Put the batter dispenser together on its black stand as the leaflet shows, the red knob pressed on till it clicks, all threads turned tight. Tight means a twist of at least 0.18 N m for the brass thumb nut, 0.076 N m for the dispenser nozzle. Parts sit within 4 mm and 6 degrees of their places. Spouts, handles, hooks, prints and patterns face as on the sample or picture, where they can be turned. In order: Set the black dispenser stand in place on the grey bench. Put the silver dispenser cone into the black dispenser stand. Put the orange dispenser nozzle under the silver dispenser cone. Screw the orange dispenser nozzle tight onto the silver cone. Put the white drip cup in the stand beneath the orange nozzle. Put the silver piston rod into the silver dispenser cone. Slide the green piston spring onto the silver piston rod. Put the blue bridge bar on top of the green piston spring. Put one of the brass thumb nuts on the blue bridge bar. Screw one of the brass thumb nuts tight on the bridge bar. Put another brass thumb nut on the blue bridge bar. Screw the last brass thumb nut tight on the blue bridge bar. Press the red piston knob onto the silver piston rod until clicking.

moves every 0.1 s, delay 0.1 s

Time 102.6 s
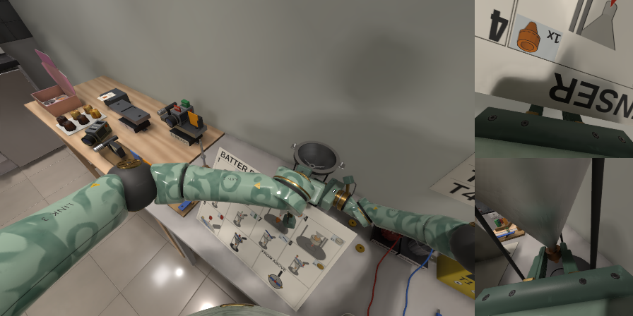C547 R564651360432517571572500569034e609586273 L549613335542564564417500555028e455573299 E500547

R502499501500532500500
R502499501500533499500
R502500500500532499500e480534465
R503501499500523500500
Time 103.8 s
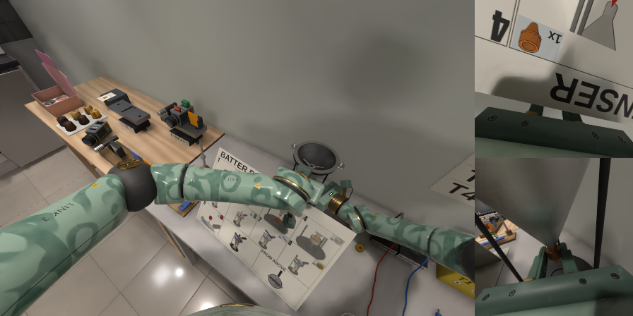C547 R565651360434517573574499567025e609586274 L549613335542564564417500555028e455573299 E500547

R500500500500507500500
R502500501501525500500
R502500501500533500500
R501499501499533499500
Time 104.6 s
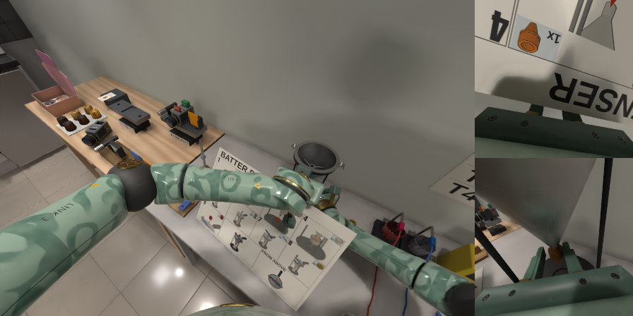C547 R566651361483518597598500518033e604602253 L549613335542564564417500555028e455573299 E500547

R498499500501479500500
R498499499500471500500
R499500498499468500497
R499500498499466501500
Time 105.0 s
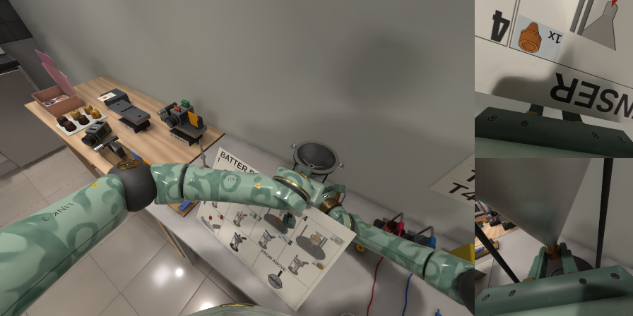C547 R565651361454517587588499547025e611590266 L549613335542564564417500555028e455573299 E500547

R499500498498473500500
R499500499498487499509
R500500500500506500500
R501499501501523500500
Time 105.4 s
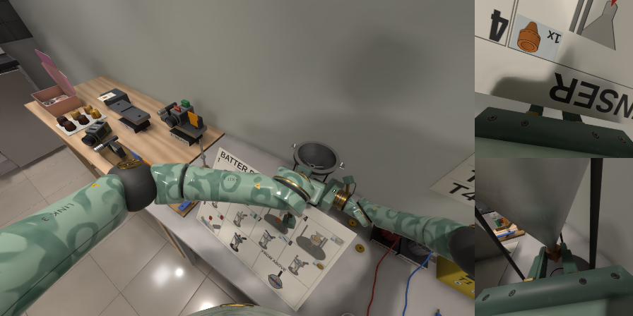C547 R564651360431517571572500570034e609587272 L549613335542564564417500555028e455573299 E500547

R502499501500532500500
R502499501499532500500
R501500500500531500500
R502501499500524499500
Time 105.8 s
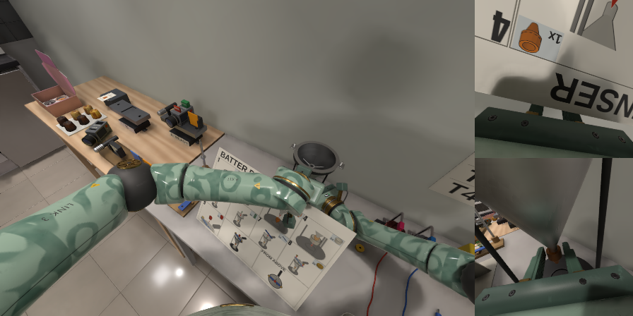C547 R565651361468517593595500532034e606600255 L549613335542564564417500555028e455573299 E500547

R503502498499512499500
R501500499500497500489
R498499500501482501500
R498499500500473500500
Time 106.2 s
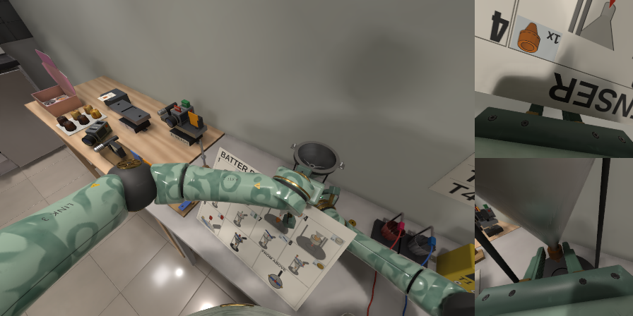C547 R565651361476517596597500524025e607600255 L549613335542564564417500555028e455573299 E500547

R499500499500468500500
R499500498500466500500
R499500497498470500497
R499500498498484499500
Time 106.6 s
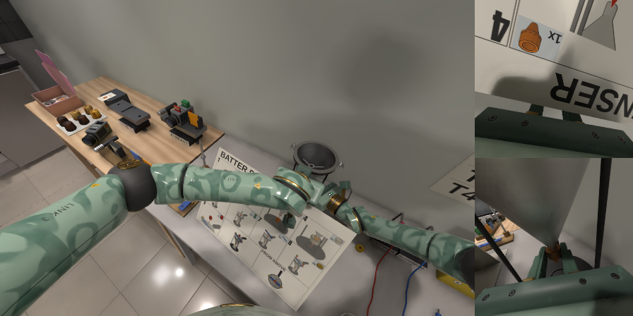C547 R564651360436516575576499565025e609588272 L549613335542564564417500555028e455573299 E500547

R500500500499502499509
R501500501500520500500
R502499501500530500500
R501499501500532500500
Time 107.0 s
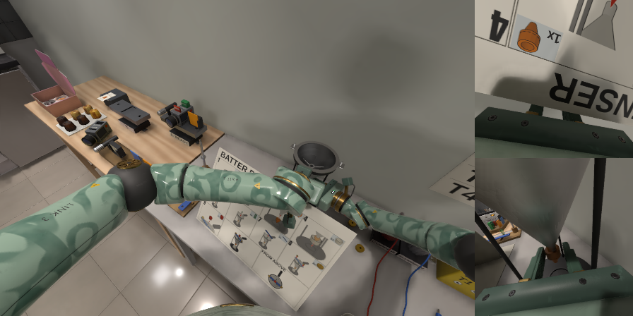C547 R564651361445517582583500556034e611591265 L549613335542564564417500555028e455573299 E500547

R501499501500531500500
R503501499499526500500
R504502498499516499500
R502500499500502499489
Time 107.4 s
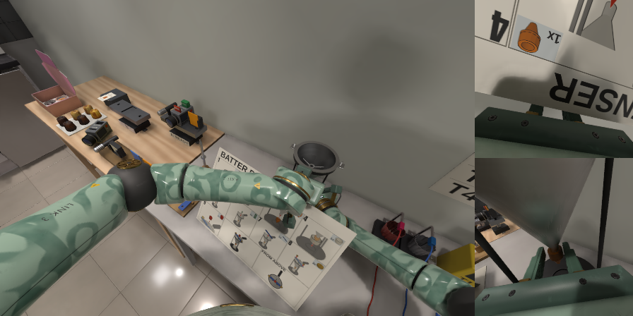C547 R566651361481518597598500519034e601605250 L549613335542564564417500555028e455573299 E500547

R498499500501487500500
R497500500501476501500
R499500499500470501497
R499501498499468500500
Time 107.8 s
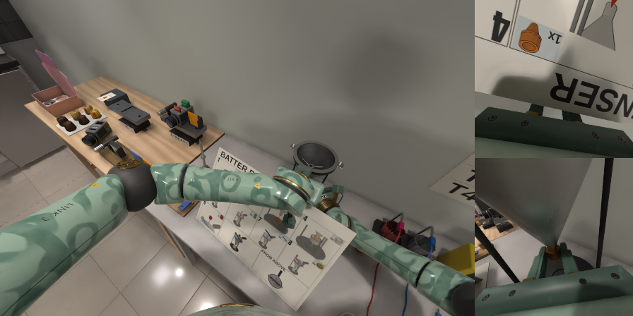C547 R564651361460516590592499540026e610594262 L549613335542564564417500555028e455573299 E500547

R500500498498471500497
R500500498498480499497
R499500499499489499497
hold
